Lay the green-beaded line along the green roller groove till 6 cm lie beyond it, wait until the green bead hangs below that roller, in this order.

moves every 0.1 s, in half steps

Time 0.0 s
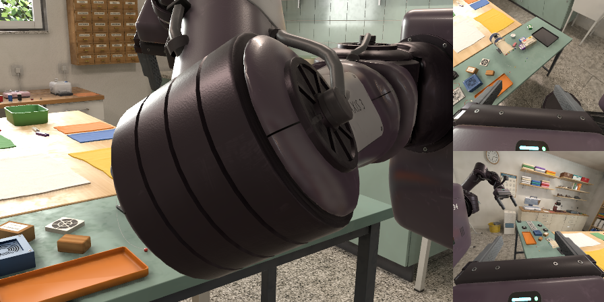C515 R574518478406507467466478592110e677569466 L492523417506573568598510481110e502517309

R502498498 L502498498500500500495
L500504508500498500500e470510515
L495514524498496498485e429520542
L491526543495492497500e391530573
L488538558493488497500e396526588
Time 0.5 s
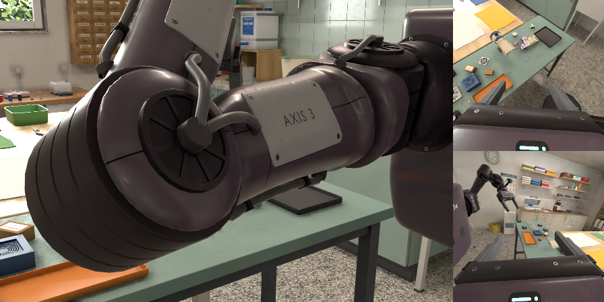C515 R574518478406507467467478592110e677569466 L490527423505574567598507484095e488521317

L490544568492486500488e417502581
L495550573492484500500e439480567
R505498497 L498554576491482498487e449468568
L502560577491482496500
L504564577491480496487
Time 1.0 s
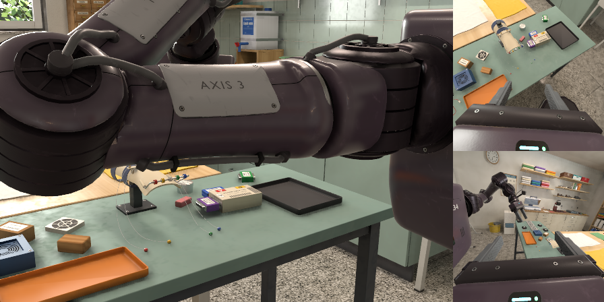C515 R574518478406507467467478592110e677569466 L489543445497581559600504499063e470517339

L506566574491480496500
L509568572491480496487e462504607
L513570569491480496500e474500606
L514570566491478498486e480500605
L516572564491478498500e490496603
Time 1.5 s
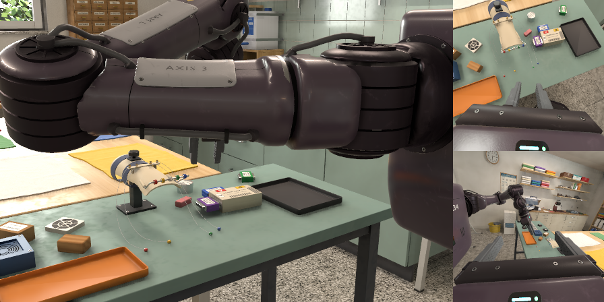C515 R574518478406507467467478592110e677569466 L491562465490586550598501518030e460517368

L516576562491480496489e499488597
L513578561489480494500e506476595
L510580557489478494500e512476592
L508582554491478496500e517482586
L504582548493480495500e519500580
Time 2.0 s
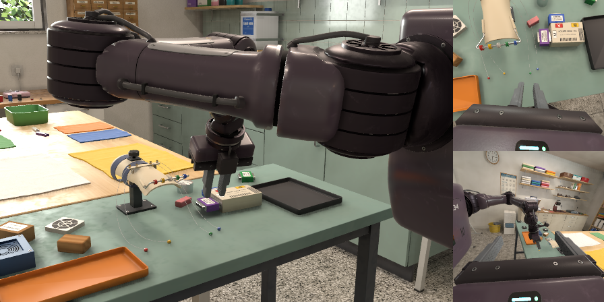C515 R574518479406507467467478592110e677569466 L494585482485591538593500537019e462512394

L501578541493482495500
L499570531493484495500
L496550519495488497500
L495530507
L498510500500498500500
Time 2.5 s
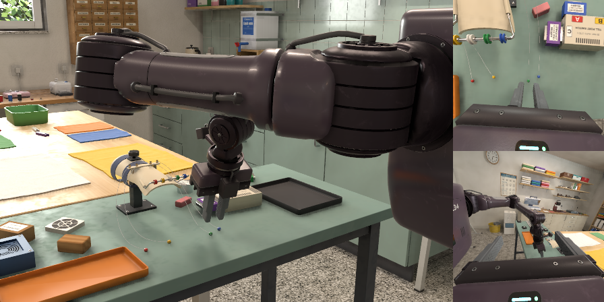C515 R574518479406507467467478592110e677569466 L493599488483593532589500546019e466517406

hold
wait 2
L500500498
hold
hold
L501498496
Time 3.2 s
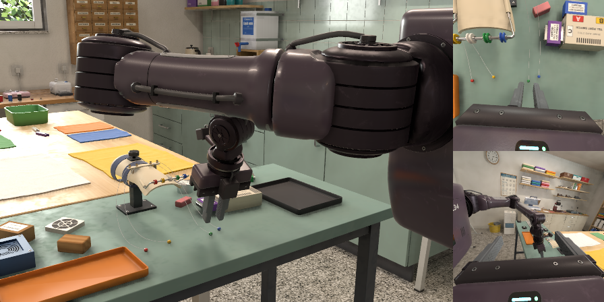C515 R574518479406507467466478592110e677569466 L493599488483593532589500546019e466517406

hold
hold
L497514505
L492530512
L493536514
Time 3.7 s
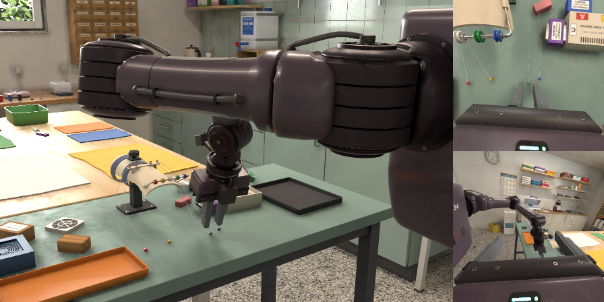C515 R574518478406507467467478592110e677569466 L492603490483593532589500546019e466519407

L494534511
L495526507
L497514503
hold
L500500498
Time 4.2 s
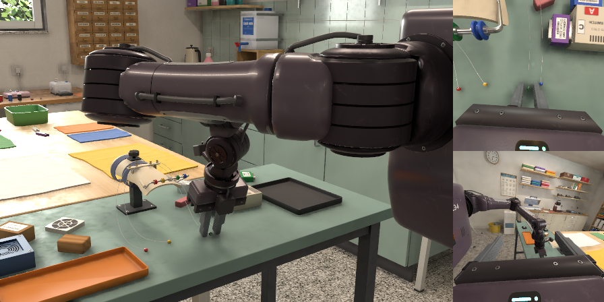C515 R574518478406507467467478592110e677569466 L492608492483593532589500546019e467521409

L500500498502500500481
hold
hold
hold
hold
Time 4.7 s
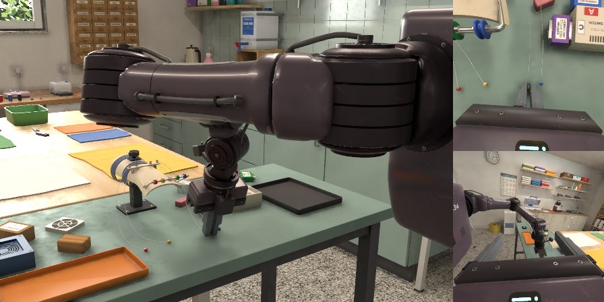C515 R574518478406507467466478592110e677569466 L491608492483593532589500546006e467522408

hold
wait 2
L509480496
L519458492500498500500
L529434494500496500500
L540418495498494498500e512450520
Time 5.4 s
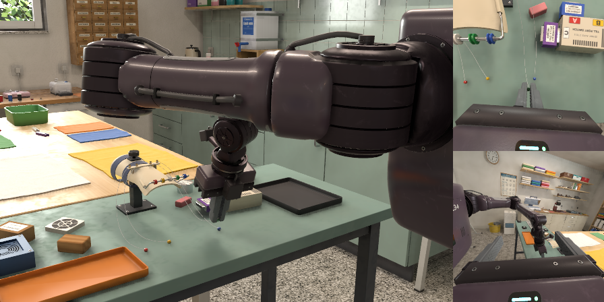C515 R574518478406507467466478592110e677569466 L496598491483593532588499548006e467518409

L543408499498494498500e522418528
L541408499498494500500e530404526
L531406491498494500500e528404508
L516406480e526402486
L493412460498496498500e517408457
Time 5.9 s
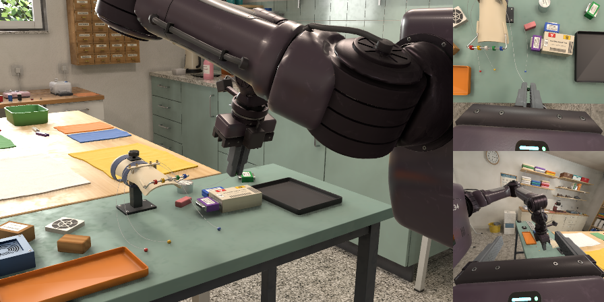C515 R574518479406507467466478592110e677569466 L504572489482594530585500552006e474493411

L476424446498494498500e509422437
L459450433500494498500e494454424
L450478431500494500500e479488425
L459510441498496500500e476512446
L471530459498498498500e481520469
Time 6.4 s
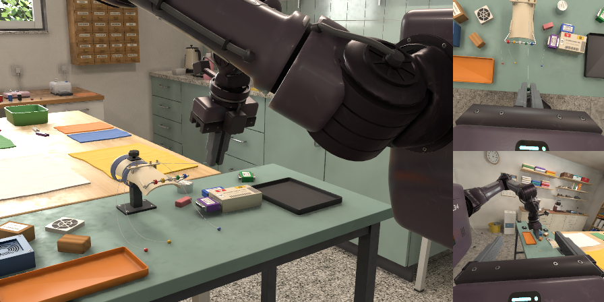C515 R574518478406507467466478592110e677569466 L494566472481594528583500556006e471484392

L485530477e489518488
L495520487500498500500
L499508494
hold
hold
hold
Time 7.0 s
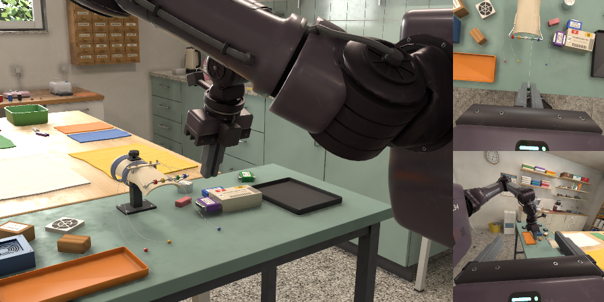C515 R574518478406507467467478592110e677569466 L492569471481594528582500557006e469486389

L503514495
L505526495
L503530495
L503530495
L501528496
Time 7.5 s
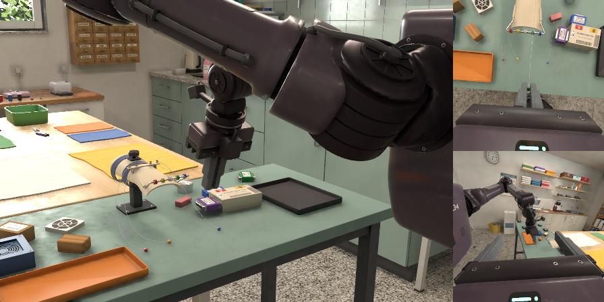C515 R574518479406507467466478592110e677569466 L493576470481594528582500557006e468489391

L502530498
L498544502502500502500
L493564508505500503500
L485572518505500505500e489548527
L479572527505500505500e493548532
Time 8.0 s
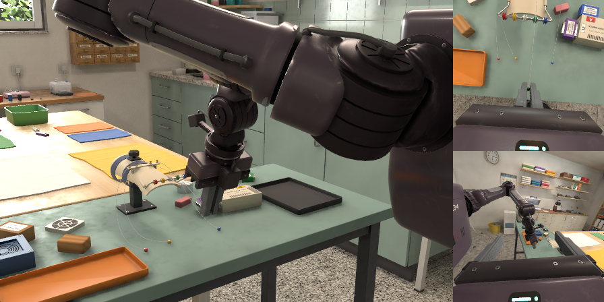C515 R574518478406507467467478592110e677569466 L491590472479593530582500557006e466496396

L473566537505500503500
L469556544507500503500e498540527
L470540541507500503500e496544517
L473526537505500503500
L479512527
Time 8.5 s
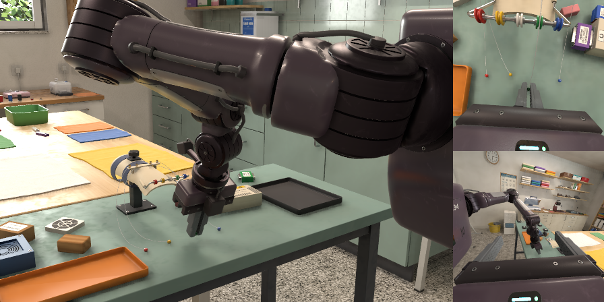C515 R574518479406507467467478592110e677569466 L483605483476591534582500557006e466507403

L487504517502500502500
L495500507
hold
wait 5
L502498498
hold
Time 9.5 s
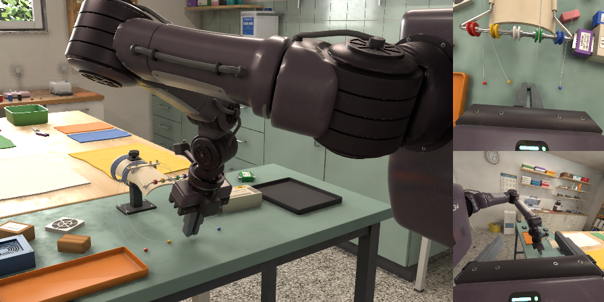C515 R574518478406507467466478592110e677569466 L482605486476591534582500557006e466507404

hold
L500498498500500500524
hold
hold
hold
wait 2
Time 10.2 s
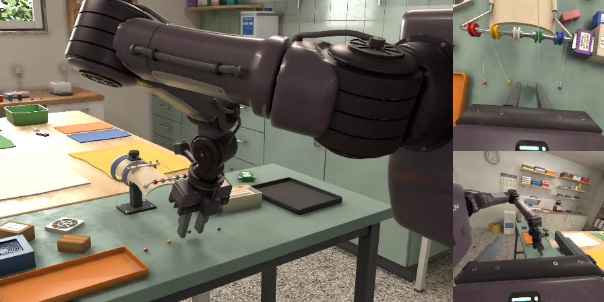C515 R574518478406507467466478592110e677569466 L482605486476591534582500557030e466507404

L502496498
L505486493
L509470486500500500533
L515448476
L522430469500500500540
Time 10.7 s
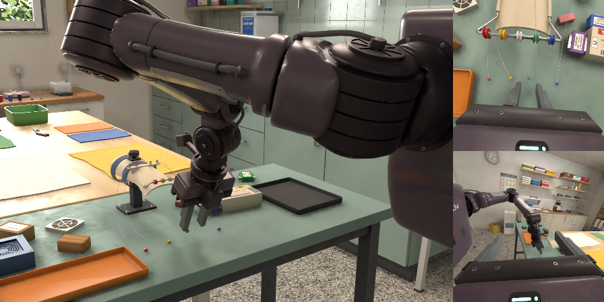C515 R574518479406507467466478592110e677569466 L484599483476591534582500557030e466504401

L525422464500500500540
L524422462500500500540e502466473
L523430464500500500540e503468475
L520444469500500500540e504476481
L514462479498500500540
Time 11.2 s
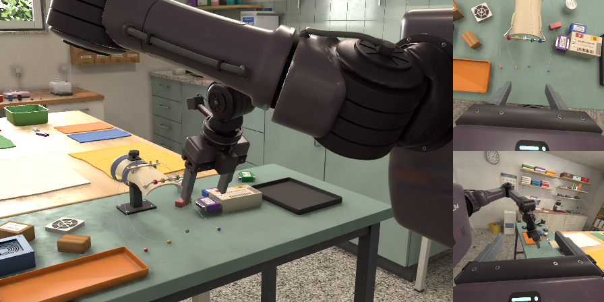C515 R574518478406507467466478592110e677569466 L490580474476590535582500557078e465496392

L507476486
L505488493
hold
hold
hold
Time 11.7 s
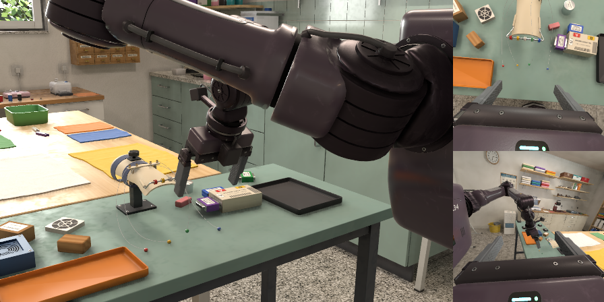C515 R574518479406507467466478592110e677569466 L491577473476591534582500557110e466495392

hold
hold
hold
hold
hold
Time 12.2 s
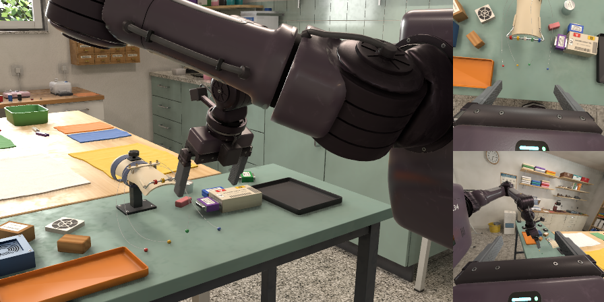C515 R574518478406507467466478592110e677569466 L491577473476591534582500557110e466495392

hold
hold
hold
hold
hold
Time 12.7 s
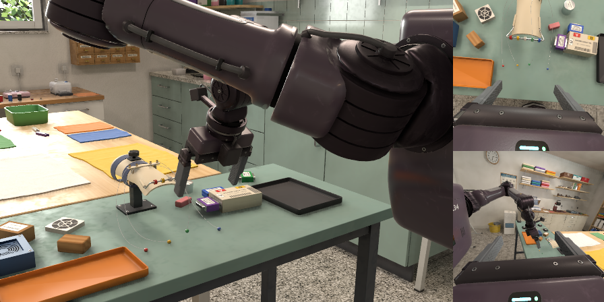C515 R574518478406507467466478592110e677569466 L491577473476591534582500557110e466495392

hold
hold
hold
hold
hold
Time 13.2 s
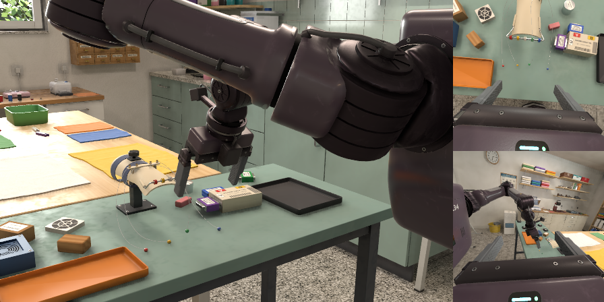C515 R574518478406507467466478592110e677569466 L491577473476591534582500557110e466495392

hold
hold
hold
hold
hold
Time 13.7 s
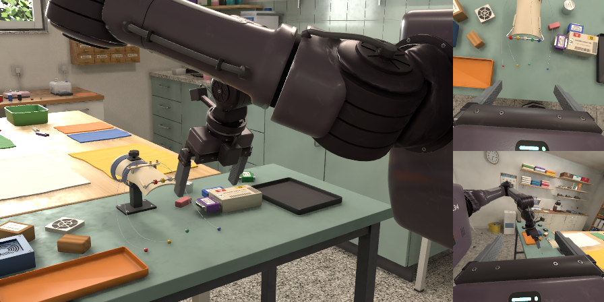C515 R574518478406507467466478592110e677569466 L491577473476591534582500557110e466495392

hold
hold
hold
hold
hold
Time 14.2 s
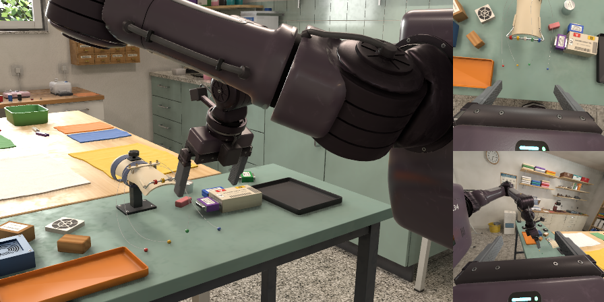C515 R574518478406507467466478592110e677569466 L491577473476591534582500557110e466495392

done
